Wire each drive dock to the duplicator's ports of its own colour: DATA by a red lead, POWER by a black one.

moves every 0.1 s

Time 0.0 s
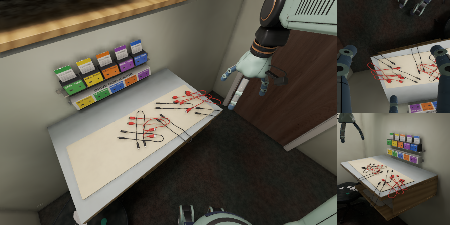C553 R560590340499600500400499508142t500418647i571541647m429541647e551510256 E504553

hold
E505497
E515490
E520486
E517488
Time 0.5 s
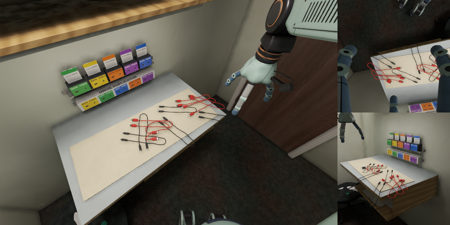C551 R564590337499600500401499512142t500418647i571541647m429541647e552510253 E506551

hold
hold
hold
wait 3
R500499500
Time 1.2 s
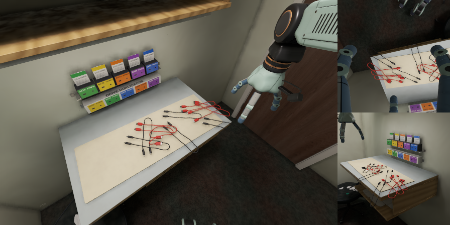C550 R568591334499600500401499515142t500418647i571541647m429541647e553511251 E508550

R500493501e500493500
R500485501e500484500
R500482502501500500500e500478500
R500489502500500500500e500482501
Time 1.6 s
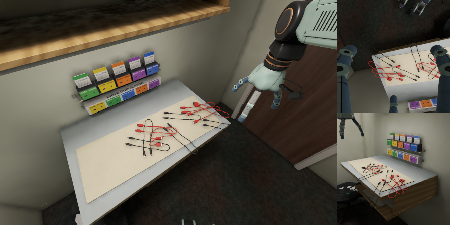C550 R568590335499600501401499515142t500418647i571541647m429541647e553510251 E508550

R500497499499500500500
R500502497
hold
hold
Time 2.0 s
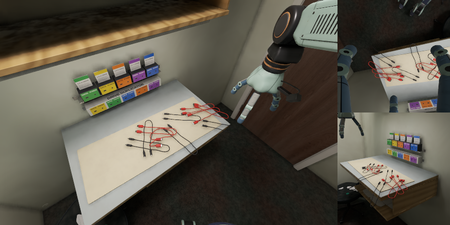C550 R568591335499600500401499515142t500418647i571541647m429541647e553510252 E508550

hold
hold
B502498506
B506494516
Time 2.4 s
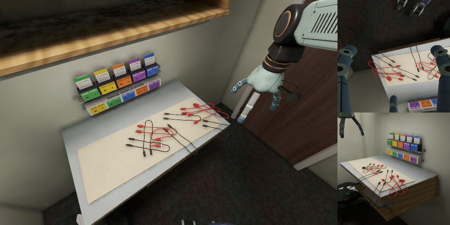C550 R568591335499600500401499515142t500418647i571541647m429541647e553510251 E508550

B510490529
B514487540
B518484550
B521481559
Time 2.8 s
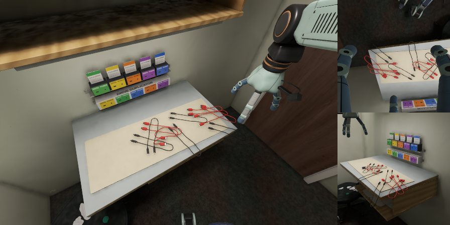C550 R568591335499600500401499515142t500418647i571541647m429541647e553510252 E508550

B524479567
B526477571
B528476576
B528476578
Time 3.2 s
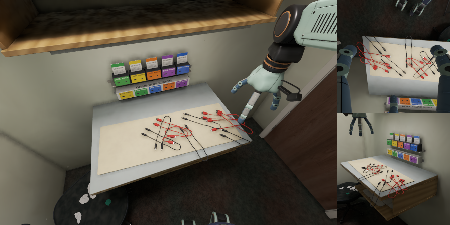C550 R568591335499600500401499515142t500418647i571541647m429541647e553510252 E508550

B528476579
B528476577
B527477573
B525478568
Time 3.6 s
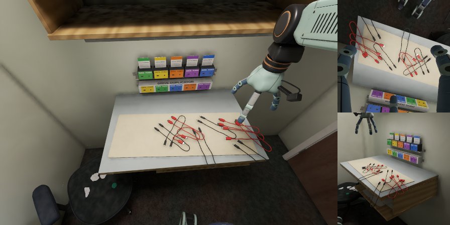C550 R568591335500600500401500515142t500418647i571541647m429541647e554510253 E508550

B521480561
B517484550
B515487542
B511490532
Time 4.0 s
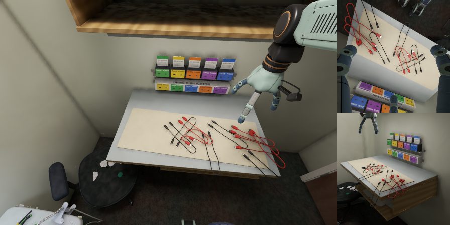C550 R568591335499600500401499515142t500418647i571541647m429541647e553510252 E508550

B507493520
hold
hold
hold
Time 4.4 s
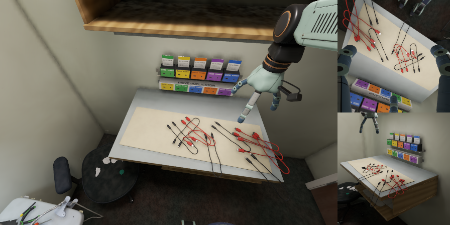C550 R568591335499600500401499515142t500418647i571541647m429541647e553510251 E508550

hold
hold
R491513504t500505500i495497500m505497500
R480526508t500512500i490494500m510494500
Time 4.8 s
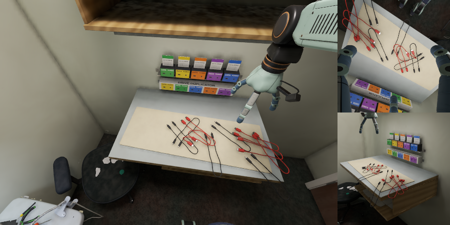C550 R566593335499600500401499515142t500420647i569540647m431540647e553510252 E508550

R473535511t500511500i490494500m510494500
R470540512t500509499i491495499m509495499
R468542513t500506500i491495500m509495500
R468542513t500505500i490495500m510495500
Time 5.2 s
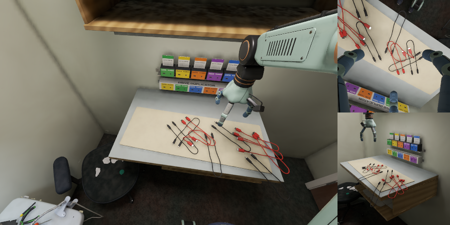C550 R554610340500600500401500515115t500433647i556532647m444532647e551513261 E508550

R468542512t500506500i490494500m510494500
R469541512t500507500i490494500m510494500
R472537511500503501500t500508500i490494500m510494500
R478530509498507501500t500508500i490494500m510494500
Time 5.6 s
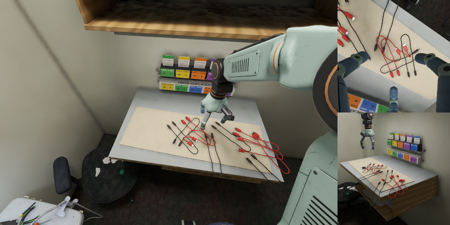C550 R541627346500600499401500517091t500442647i544525647m456525647e548518273 E508550

R484521507496512502500t500508500i490494500m510494500
R489514505494516502500t500509500i490494500m510494500
R491512504494517501500t500509500i489494500m511494500
R492512504494518501500t500511500i489494500m511494500
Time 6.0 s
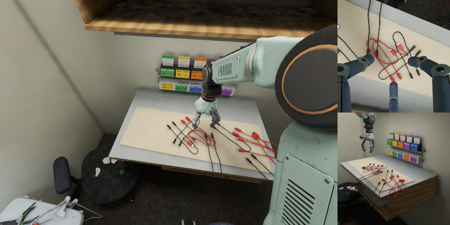C550 R535635348497600491407500538064t500453647i532518647m468518647e545524282 E508550

R492512504493518500500t500512500i489494500m511494500
R492512504493518500500t500512500i489494500m511494500
R491512504493517500500t500512500i495497500m505497500
R491512504493517499500t500513500i495497500m505497500
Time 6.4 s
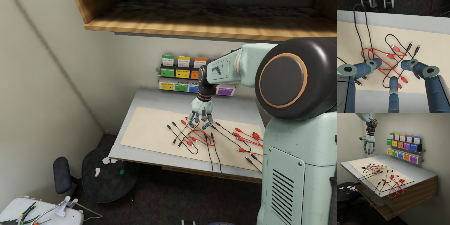C550 R531640349493598482421506561036t500468647i520512647m480512647e544530289 E508550

R492512504493517499500t500513500
R492512504493518499500t500504498i492495497m508495497
R492512504492518498500t500513494i480488489m520488489
R491512504492517498500t500505498i494497497m506497497
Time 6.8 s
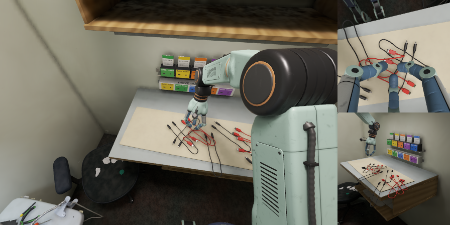C550 R527645351490596473440516578013t500480644i510506644m490506644e543537296 E508550

R491512504493517498500t500511497i491495495m509495495
R491512504492517498500t500496503i510506505m490506505
R492512504492516497500
R492513505492517497500t500494503
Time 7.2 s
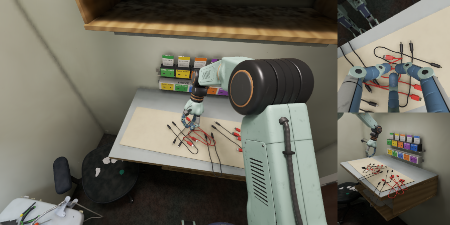C550 R523650352486592465461528588015t500483645i513507645m487507645e542545303 E508550

R491513505492517496500
R491513504492517496500
R491513504492516496500
R491513504492516496500
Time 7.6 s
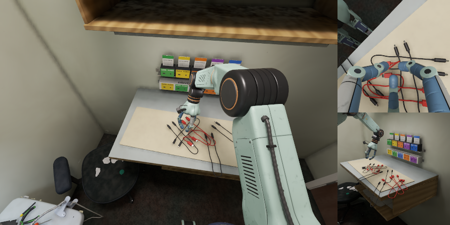C550 R519656354481588457486541590022t500481646i516509646m484509646e541553309 E508550

R491513504491516496500
R491513504491516495500
R491514504491516495500
R490514504491516495500
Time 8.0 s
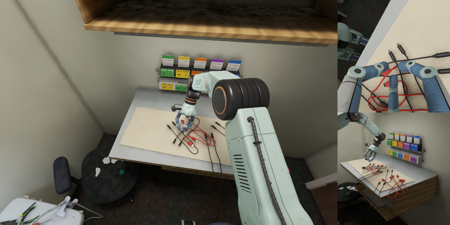C550 R515661356476584451511553584022t500481646i516509646m484509646e540563314 E508550

R491514504491515494500
R491514504491514494500
R489515504493512495500
R489516504495509497500
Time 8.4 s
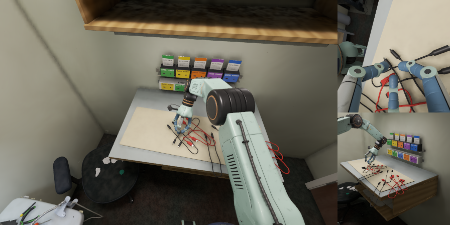C550 R511667358472579445532561572022t500481646i516509646m484509646e539575317 E508550

R493510503497505499500
hold
hold
hold
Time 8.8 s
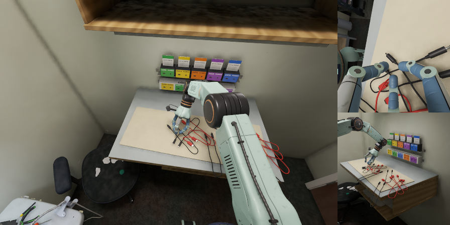C550 R509670358471578444536563569022t500481646i516509646m484509646e538579318 E508550

R499500499506500497500
R499499499513499493500
R499498498515499492500
R499498497515499493500
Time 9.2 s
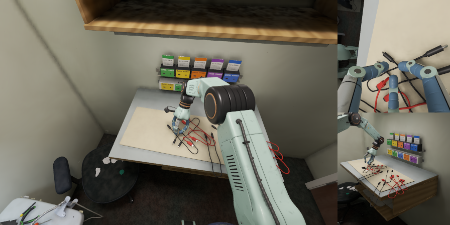C550 R509670358478587456540549577022t500481646i516509646m484509646e536567315 E508550

R498499494512499494500
R498500491509500495500
R499501494
hold
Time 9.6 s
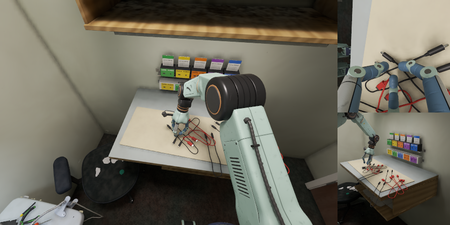C550 R509670356484593468543536583022t500481646i516509646m484509646e534557310 E508550

R500500500
hold
R499500498
R497504493496500503500
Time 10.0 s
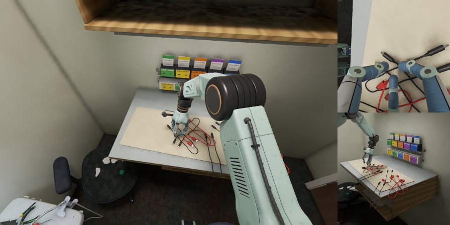C550 R508670355484593468543536583022t500481646i516509646m484509646e534557310 E508550

R495508487491501505500
R494511485489501506500
R493510485489501505500
R496509490493501503500
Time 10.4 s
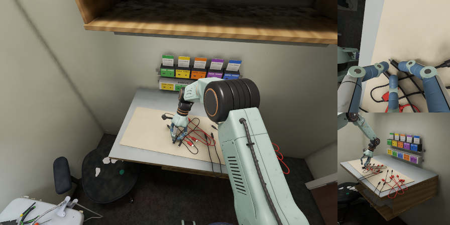C550 R506673350477587457540549577022t500481646i516509646m484509646e535563313 E508550

R499509496
R500507500
R500505500
R500503500m500501500
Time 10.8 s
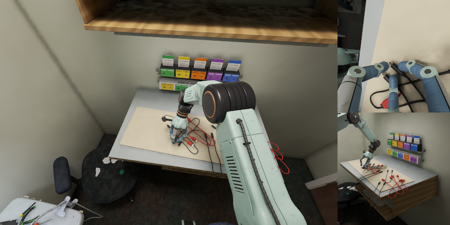C550 R505676348476585453540553575022t500481646i516509646m484509646e535566314 E508550

hold
hold
hold
R499500501500503501500
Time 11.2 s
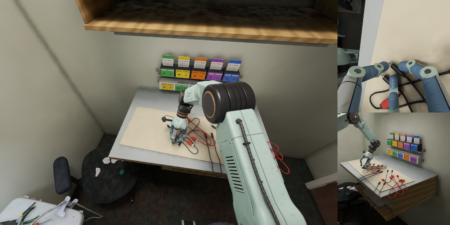C550 R505677348476585454540552575022t500481646i516509646m484509646e535566314 E508550

R497501502500506501500
R496501503500510500500
R494501504500513500500
R493500505500515500500m500501501
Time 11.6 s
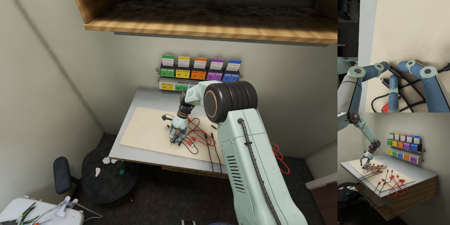C550 R503677350469585458550552569022t500481646i516509646m483509646e536565314 E508550

R493500506500516500500m500501501
R493501506500517501500
R494501506500516501500
R496499504500509500500m503503500
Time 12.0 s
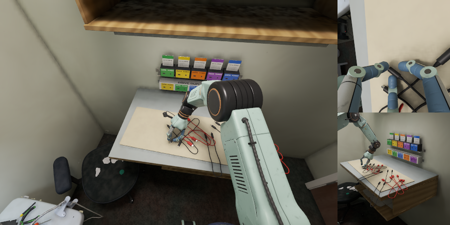C550 R500677353460585466565553554023t500481646i516509646m481508647e537563313 E508550

R498497502
R499491500501499500500
R500486500m502502499
R500489499m500499499
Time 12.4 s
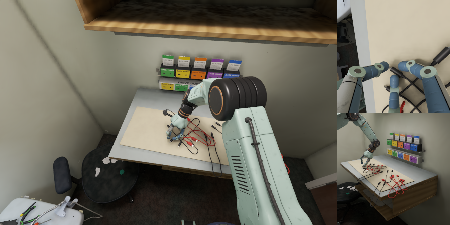C550 R500673353459585467566552554022t500481646i516509646m484511647e537560312 E508550

R500496499
hold
hold
R509498506496493504500
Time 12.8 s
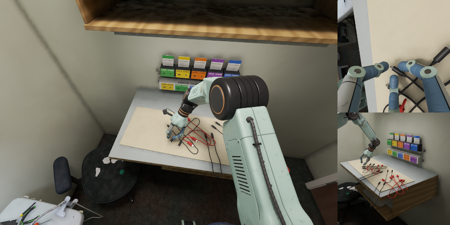C550 R500672353459585466565553554022t500481646i516509646m484510646e537559311 E508550

R518496512493487507500
R522496515494489506500
R521495514496493504500
R513497508
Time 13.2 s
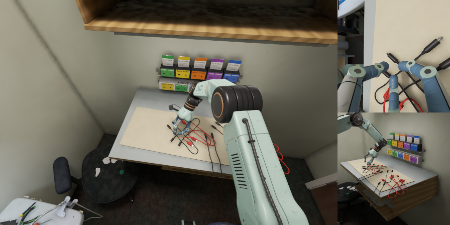C550 R509670358458578454552562558022t500481646i516509646m484510646e542570316 E508550

R504499502
hold
R500500500
R499501499499499501500
R495506494495500504500
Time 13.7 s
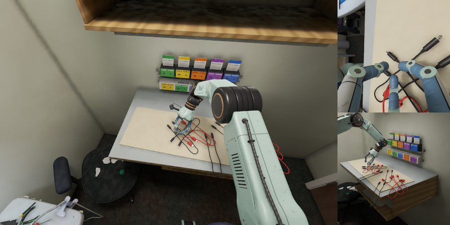C550 R509670358458578453551563558022t500481646i516509646m484510646e543572317 E508550

R490511489491500508500
R488512488490500509500
R489510489492500507500
R492509491495500504500
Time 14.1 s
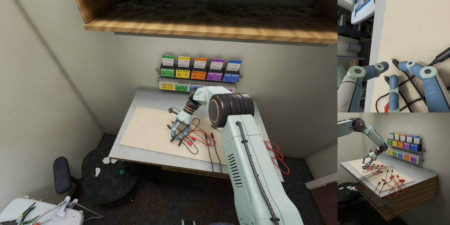C550 R504674353450566444543575550022t500481646i516509646m484510646e543581319 E508550

R494510493
R497510497
R499509499
R500508500
